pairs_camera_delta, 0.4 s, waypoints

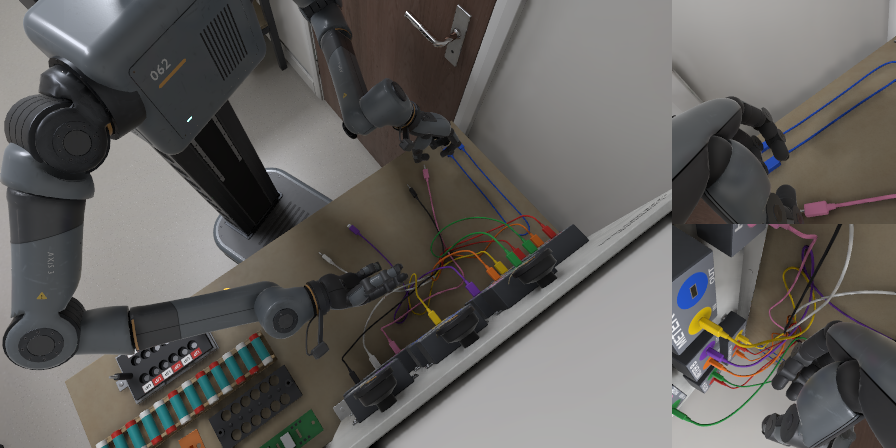R 109 92 736, 84 -49 -24, 36 18 91, 25, tips 17 26 124, 25 67 125, 6 67 125, -13 40 66. L 229 -158 936, 16 55 82, -93 37 -6, 12, tips 17 -26 107, 26 -67 109, 6 -44 75, -13 -40 66. Base. Camera 911, -8 -33 -94

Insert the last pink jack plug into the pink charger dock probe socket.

R: position x=+0 y=+0 z=+0 rotation rx=+0.0 ry=-0.1 rz=+0.1 grip=+1 thumb thumb_x=+0 thumb_y=+0 thumb_z=+0 index index_x=+0 index_y=+1 index_z=+0 middle middle_x=+0 middle_y=+0 middle_z=+0 ring ring_x=+0 ring_y=+1 ring_z=-1 | L: position x=-18 y=-6 z=+30 rotation rx=+5.3 ry=-0.5 rz=+2.8 grip=+1 thumb thumb_x=+0 thumb_y=+1 thumb_z=+1 index index_x=+0 index_y=+0 index_z=+0 middle middle_x=+0 middle_y=+0 middle_z=+0 ring ring_x=+0 ring_y=+0 ring_z=+0 | base forward=+0 left=+0 turn_left=+0.0
